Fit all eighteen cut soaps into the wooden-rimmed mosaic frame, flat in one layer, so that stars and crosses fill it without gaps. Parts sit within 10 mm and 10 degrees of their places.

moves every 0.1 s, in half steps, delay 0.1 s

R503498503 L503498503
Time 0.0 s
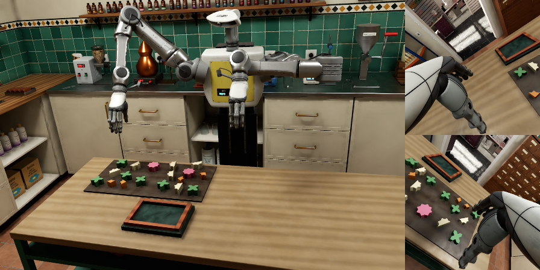C525 R398651629500600500483500401103t509490633i525612635m507613635r489613631e407543720 L523632574500600500517500599103t509510633i525388635m506387635r489387631e617592591

R503494503 L503494503
R503484503e498488496 L501484501e499488499
R503470503e496474496 L503472500e500474500
R503458503e497462494 L503460503e500464500
R503450503e503454494 L504450504e500458500
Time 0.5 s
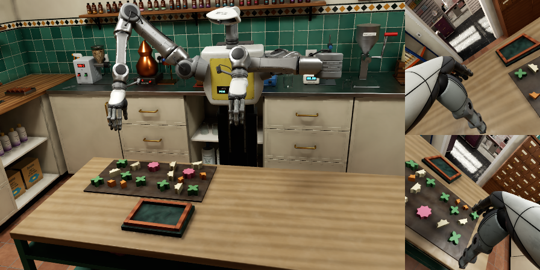C525 R399645629500600500483500401103t509490633i525612635m507613635r489613631e407538720 L523626574500600500517500599103t509510633i525388635m506387635r489387631e617586591

R501448501e504454496 L503448503e500454500
R501450501e503456497 L501452501e497456500
R503454503e501458496 L501456501e499460499
R502458504e498460496 L503458503e500462500
R502458504e497462494 L503458503e500462500
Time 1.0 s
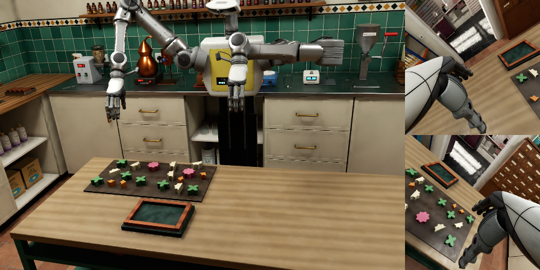C525 R398632629500600500483500401103t509490633i525612635m507613635r489613631e408525720 L523613574500600500517500599103t509510633i525388635m506387635r489387631e617574592

R503458503e497462494 L503458503e500462500
R501460501e497462494 L503460503e500462500
R503460503e497462494 L504460501e500464500
R503460503e497462494 L503460500e499464499
R503458503e497462494 L501460501e499462499
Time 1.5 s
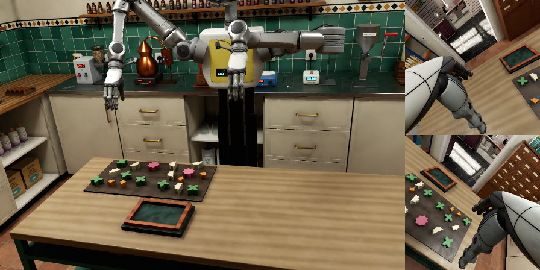C525 R398621629500600500483500401103t509490633i525612635m507613635r489613631e408514720 L523602574500600500517500599103t509510633i525388635m506387635r489387631e617563592

R503460503e495462493 L503462503e499464499
R501468501e488468492 L503470503e501468499
R503482503e490484493 L503484503
R503494503
hold
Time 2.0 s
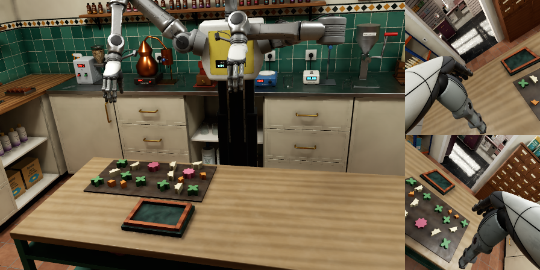C525 R398615629500600500483500401103t509490633i525612635m507613635r489613631e406508720 L523596574500600500517500599103t509510633i525388635m506387635r489387631e617556591

hold
hold
hold
B501502503
B504506514
B507512528
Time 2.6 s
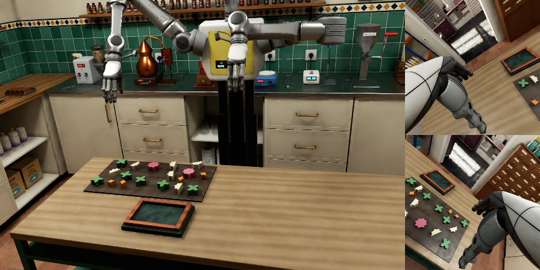C525 R399615627500600500484500401103t509490633i525612635m507613635r489613631e408508717 L524596574500600500516500599103t509510633i525388635m506387635r489387631e620556592

B510519541
B513525553
B516529562
B517532568
B517533571
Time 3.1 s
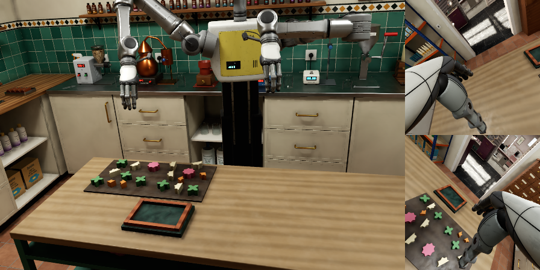C525 R431615594500600500503500400103t509490633i525612635m507613635r489613631e423507681 L564596565500600500497500600103t509510633i525388635m506387635r489387631e657557604

B517533571
B516531567
B514528560
B512523550
B510518538
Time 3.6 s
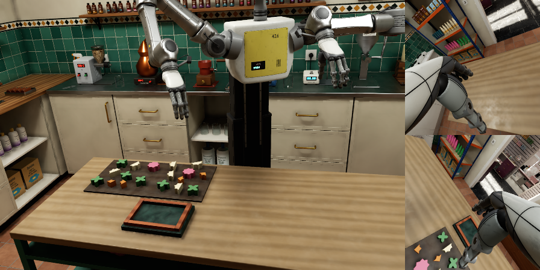C525 R480615562500600500528501404103t509490633i525612635m507613635r489613631e449508646 L616596567500600500472500596103t509510633i525388635m506387635r489387631e694556625

B507511525
hold
hold
hold
hold
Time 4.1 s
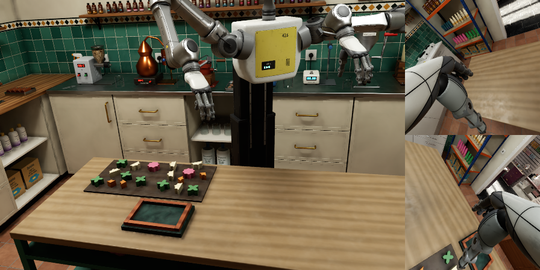C525 R492615556500600500534500406103t509490633i525612635m507613635r489613631e455508640 L628596569500600500466500594103t509510633i525388635m506387635r489387631e701556630

hold
hold
hold
hold
hold
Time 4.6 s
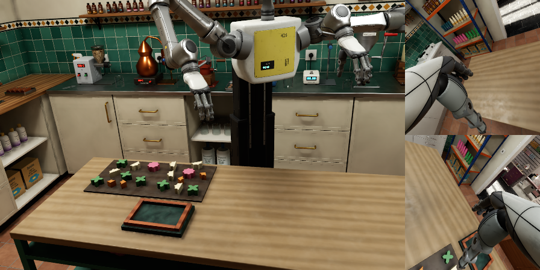C525 R493615556500600500534500406103t509490633i525612635m507613635r489613631e455508639 L628596569500600500466500594103t509510633i525388635m506387635r489387631e701556630

hold
hold
Ri499500500m500493500r500498500
Ri496500500m499472494r499479500
Ri493500500m499446474r499445485
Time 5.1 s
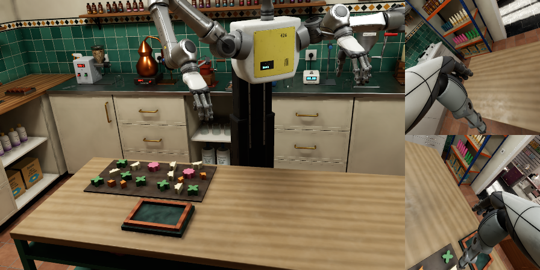C525 R492615556500600500534500406103t509490633i524612635m506609635r489612631e455508639 L628596569500600500466500594103t509510633i525388635m506387635r489387631e701556630

Ri493500499m500444451r500437458
Rm501465457r501454444
Rm501488475r502483456
Rm501497492
Rm500499494r501500493
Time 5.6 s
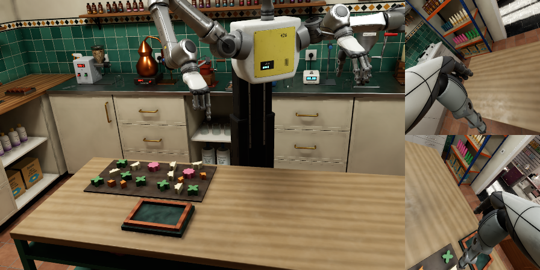C525 R492615556500600500534500406071t509490633i517608636m506548586r489543575e455508639 L628596569500600500466500594103t509510633i525388635m506387635r489387631e701556630

Rt500504501i499501500r500500498
Rt501507501i499498500
Rt502510501i500494500
Rt502510500i500491500
Rt501509500i500490500
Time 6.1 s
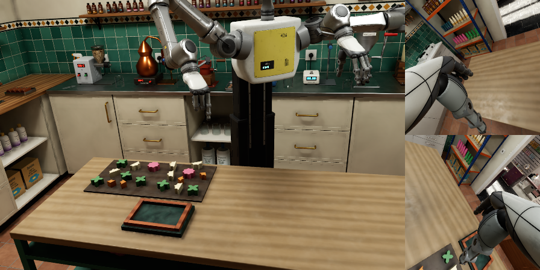C525 R492615556500600500534500406060t510499634i516603636m506547581r489543572e455508639 L628596569500600500466500594103t509510633i525388635m506387635r489387631e701556630

Rt502509500i500490500
Rt502510500i500490500
Rt502510500i500490500
Rt502509500i500490500
R502496504t502509500i500490500
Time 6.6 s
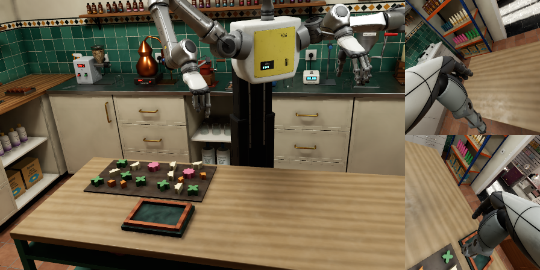C525 R492615556500600500534500406038t512513634i516588636m506547581r489543572e455508639 L628596569500600500466500594103t509510633i525388635m506387635r489387631e701556630

R502496507t501509500i500489500
Rt501508500i500494500
Rt501507500i500493500
Rt499500500i500494499
Rt500509498i501485497m500500498r500501498
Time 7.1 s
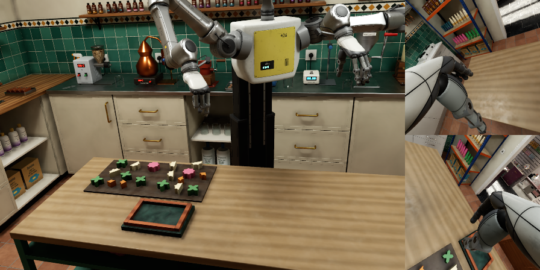C525 R492615556500600500534500406020t514525634i516575636m507547580r489543572e455508640 L628596569500600500466500594103t509510633i525388635m506387635r489387631e701556630

Rt500501500i500499500m500501500r500500499
Rt500502500i500499500
R506500503t500499501i499507501m500500501r500500501
R511508500499498499500
R518516495497494497500
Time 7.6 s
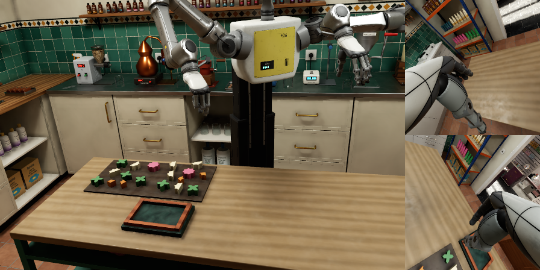C525 R493615556500600500534500406016t515527634i517571635m507547580r489543571e454509639 L628596569500600500466500594103t509510633i525388635m506387635r489387631e701556630

R525524491496492499500
R532530489494490497500
R538534489493490496500e460562466
R542538490491490495500
R545540490490490493500
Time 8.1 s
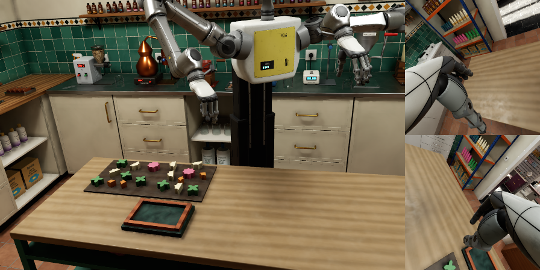C525 R501624552503600496542495409016t515528634i516573635m507547580r489544571e445522630 L628596569500600500466500594103t509510633i525388635m506387635r489387631e701556630

R545540490488492492500e453600468
R543540488488494492500e451616474
R541540491487498493500
R532538494487502493500e459634492
R524534495488504495500e463640504
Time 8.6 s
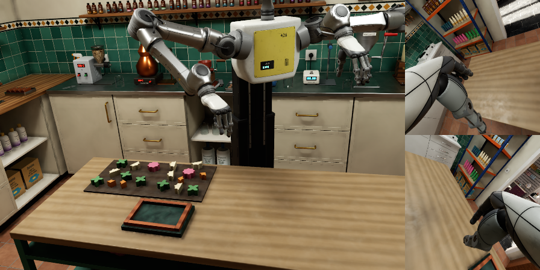C525 R513636548510599486546483413016t515528634i516573635m507547580r489544571e433553625 L628596569500600500466500594103t509510633i525388635m506387635r489387631e701556630

R511534497491508495500e471644517
R499534501493512496500e479646529
R486534506496516499500e487644540
R474536511499518501500e495640553
R464538516500520503500e507636561
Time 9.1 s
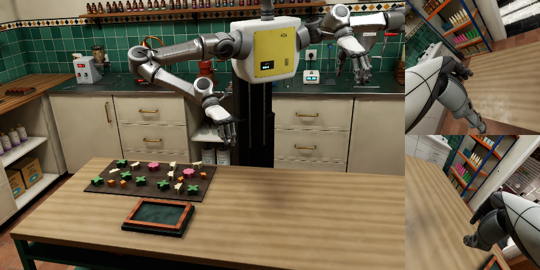C525 R513646547512597480535477409016t515528634i516573635m507547580r489544571e428590634 L628596569500600500466500594103t509510633i525388635m506387635r489387631e701556630

R457540523504520504500e514626567
R450542530509520505500e522614567
R446544538512522505500e527602571
R445542542512520505500e531588570
R448540545512518505500e534574567
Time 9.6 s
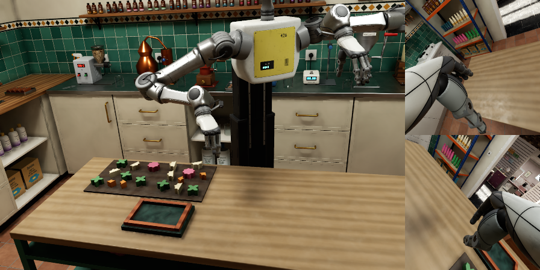C525 R499658554505599485518485403016t515528634i516573635m507547580r489544571e434620655 L628596569500600500466500594103t509510633i525388635m506387635r489387631e701556630

R452538549513516507500e534562561
R459534547514512505500e533552552
R466530542513510504500e530542544
R472522537510510504500e524532533
R480516528509506502500e518522522
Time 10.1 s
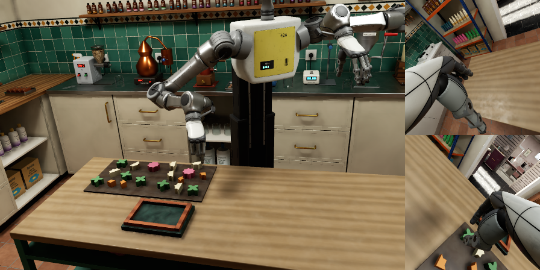C525 R486668567501600497505497400016t515528634i516573635m507547580r489544571e442633671 L628596569500600500466500594103t509510633i525388635m506387635r489387631e701556630

R489510520506504503500e510514512
R496502510e506506503
hold
hold
hold
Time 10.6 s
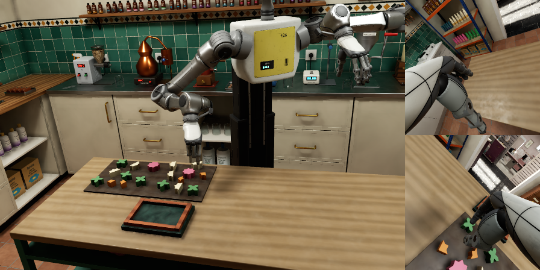C525 R483670570500600500502500400016t515528634i516573635m507547580r489544571e444634674 L628596569500600500466500594103t509510633i525388635m506387635r489387631e701556630

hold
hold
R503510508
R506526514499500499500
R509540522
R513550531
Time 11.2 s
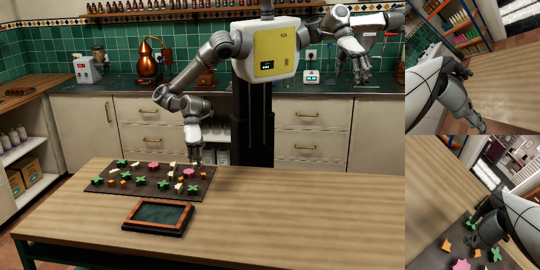C525 R484675572500600500503500400016t515528634i516573635m507547580r489544571e446637677 L628596569500600500466500594103t509510633i525388635m506387635r489387631e701556630

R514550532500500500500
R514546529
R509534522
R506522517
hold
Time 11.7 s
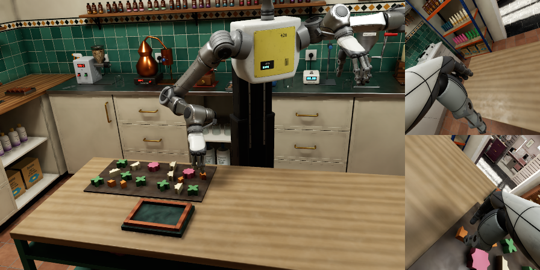C525 R487687579500600500503500400016t515528634i516573635m507547580r489544571e452641686 L628596569500600500466500594103t509510633i525388635m506387635r489387631e701556630

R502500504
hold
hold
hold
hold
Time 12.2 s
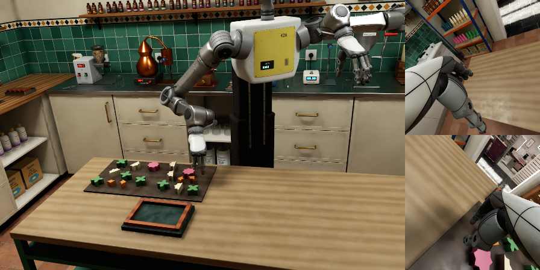C525 R487687579500600500503500400016t515528634i516573635m507547580r489544571e452641686 L628596569500600500466500594103t509510633i525388635m506387635r489387631e701556630

R501498501
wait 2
R499484501
R494470500500496500500
R474472495500482500500
R449482488500468500500
R430492484500458500500
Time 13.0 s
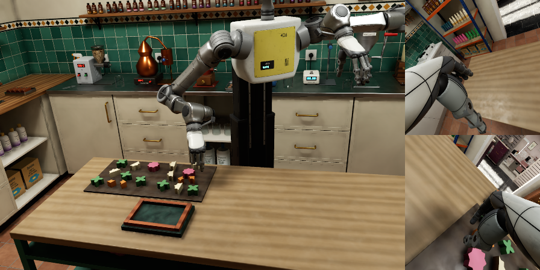C525 R483682578500600500512500401016t515528634i516573635m507547580r489544571e443631683 L628596569500600500466500594103t509510633i525388635m506387635r489387631e701556630

R424500482500454500500
R431510483499460499500
R446516485499468499500
R466518493500480500500
R483516498500490500500
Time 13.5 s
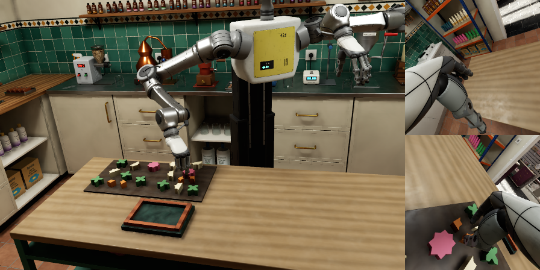C525 R466685573500600500546500411016t515528634i516573635m507547580r489544571e428605673 L628596569500600500466500594103t509510633i525388635m506387635r489387631e701556630

R493508499
hold
hold
R502498504
hold
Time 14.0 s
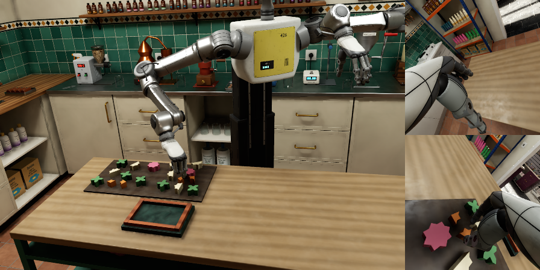C525 R464687572501600500549500413016t515528634i516573635m507547580r489544571e427604672 L628596569500600500466500594103t509510633i525388635m506387635r489387631e701556630

hold
R500508503
R502518504
R500522503
R500522503
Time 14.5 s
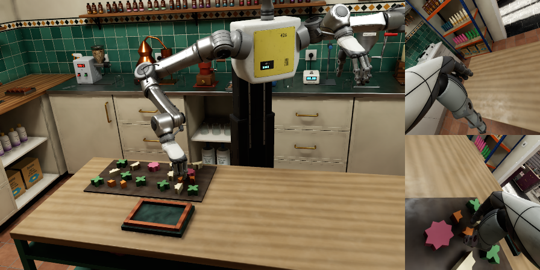C525 R464691572501600500549500413016t515528634i516573635m507547580r489544571e428606671 L628596569500600500466500594103t509510633i525388635m506387635r489387631e701556630

R500514503
R501504501
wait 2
Rt501503500i500499500
Rt501506500i500496500
Rt501506500
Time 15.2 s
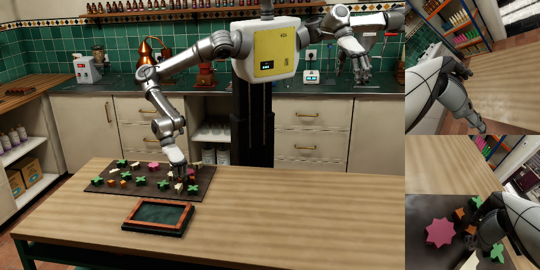C525 R464693572501600500549500413014t515529634i516573635m507547580r489544571e429608671 L628596569500600500466500594103t509510633i525388635m506387635r489387631e701556630

Rt501505500i500495500
Rt501504500i500495500
Rt501504500i500495500
Rt500500499i500499500
Rt500505498i501494498m500500499r500500499
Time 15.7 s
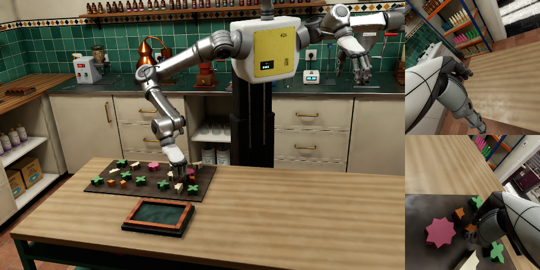C525 R464693572501600500549500413006t516535635i516568636m507547580r489544571e429608671 L628596569500600500466500594103t509510633i525388635m506387635r489387631e701556630

Rt501511496i502489496m500500497r500500497
Rt501515496i502486496m500500496
R500494503t501514496i502488496r500500497
R500480503t501514496m500500497r500500497
R500464500499502501500t501513496i502487496m500500497r500500497
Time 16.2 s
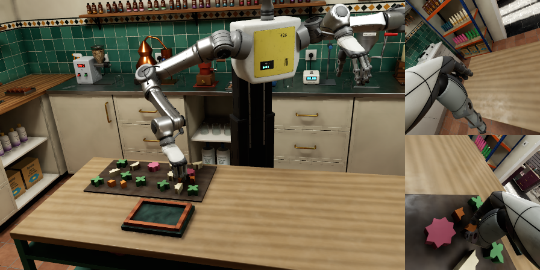C525 R464691573501600500548500413004t516536634i517566635m507547576r489544567e428607671 L628596569500600500466500594103t509510633i525388635m506387635r489387631e701556630

R491450489499508501500t501513496m500500497r500500497
R478446474500518500500t501513496m500500497r500501497
R458460445500532500500t501513496m500500497r500501497
R439476419500544500500t501513496m500500497r500501497
R428488409500552500500t501513496m500500497r500501497
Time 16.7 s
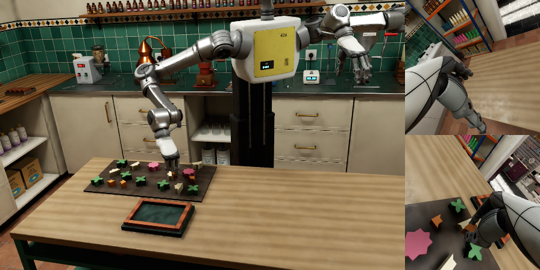C525 R455681561501600500527500404004t516536634i517566635m507547571r489545563e429609668 L628596569500600500466500594103t509510633i525388635m506387635r489387631e701556630

R428494409499554501500t501513496m500500497
R431498412499550501500t501513496m500501498r500501499
R436500419499548501500t501513496m500501498r500501499
R446502431499540504500t501513496
R460506446499532504500t501513496
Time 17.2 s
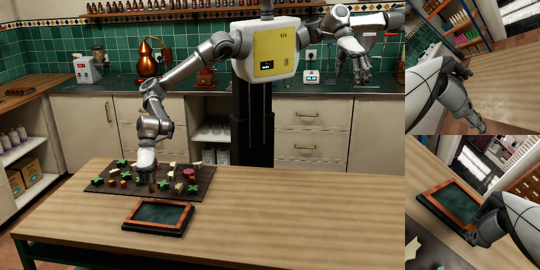C525 R437681537501600501482501402005t516536634i517566635m507548568r489546560e436622651 L628596569500600500466500594103t509510633i525388635m506387635r489387631e701556630

R472506463499524501500t501513496
R482506478499514501500t501513496
R491504492499506504500t501513496
Rt501513496
hold
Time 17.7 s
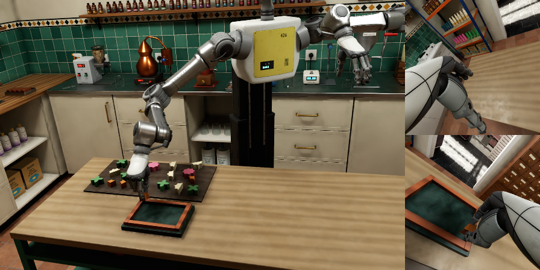C525 R432683531500600500470500405005t516536634i517566635m507548568r489546560e439626644 L628596569500600500466500594103t509510633i525388635m506387635r489387631e701556630

hold
R502502504500502500500
R502506504500504500500
R500510503
R500512503
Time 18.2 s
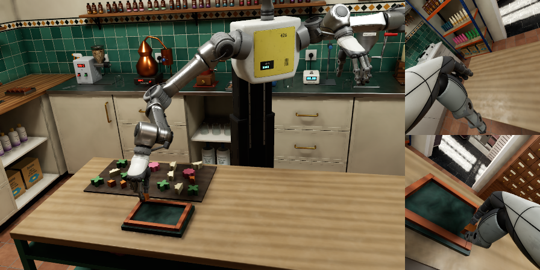C525 R432685531500600500468500405005t516536634i517566635m507548568r489546560e440627644 L628596569500600500466500594103t509510633i525388635m506387635r489387631e701556630

R500512503
R502512504
R502512504
R502510504
R500508506
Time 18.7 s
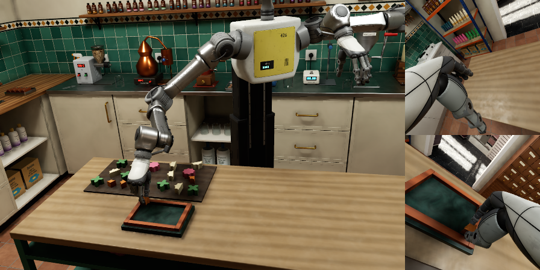C525 R432689532500600500468500405005t516536634i517566635m507548568r489546560e441629644 L628596569500600500466500594103t509510633i525388635m506387635r489387631e701556630

R500508506
R499504504
hold
R500500503
hold
Rt501509497i501490497
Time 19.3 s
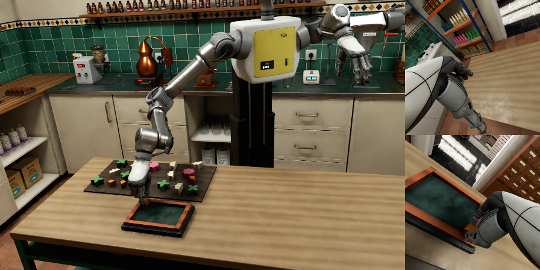C525 R432690532500600500468500405005t516536634i517566635m507548568r489546560e442630645 L628596569500600500466500594103t509510633i525388635m506387635r489387631e701556630

Rt500503499i500497499
Rt500499500i500501500
hold
Rt500499500
Rt500498500i500500499
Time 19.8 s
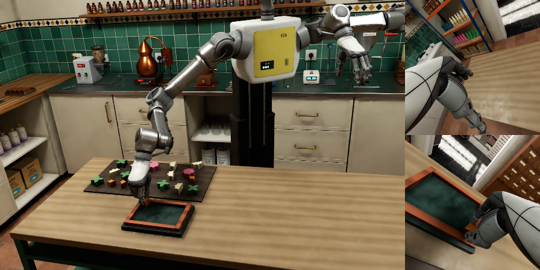C525 R432690532500600500468500405007t516535634i517569636m507548568r489546560e442630645 L628596569500600500466500594103t509510633i525388635m506387635r489387631e701556630

Rt499496500i500502499
Rt499493501i500505500m500499503r500499503
R500498503t499491501i500505500m500499505r500499506
R500482506t498490501i499503500m500499506r500499507
R496466510500496500500t498490501i499500500m500500507r500499506
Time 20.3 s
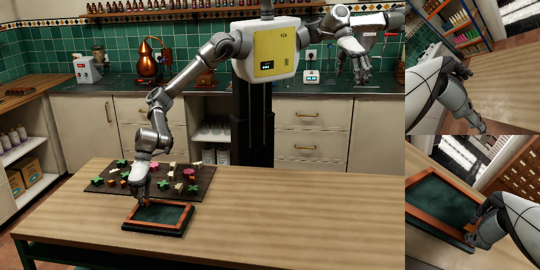C525 R431689532500600500468500405016t515528634i517574635m507547572r489545565e441629645 L628596569500600500466500594103t509510633i525388635m506387635r489387631e701556630

R483462528499480499500t500498500m500500504r500499505
R468470549499464499500t500502500r500498504
R453478568500450500500i500499500m500500502
R442484580500440500500m500499503
R438492585501436499500t500501500m500500502e460400526
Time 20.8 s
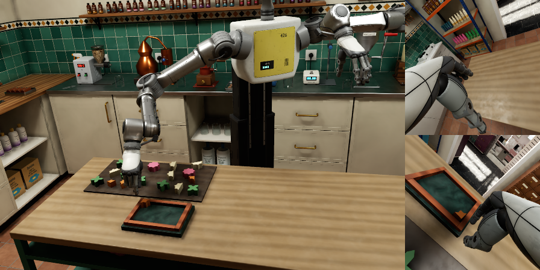C525 R421683546499600500505500400016t515527634i516574635m507546577r489543571e429608656 L628596569500600500466500594103t509510633i525388635m506387635r489387631e701556630

R438494585501438499500t500501500m499500502e481450515
R444498579500440497500m499501502
R448504574500442497500
R456512565500450497500
R467514551501460499500
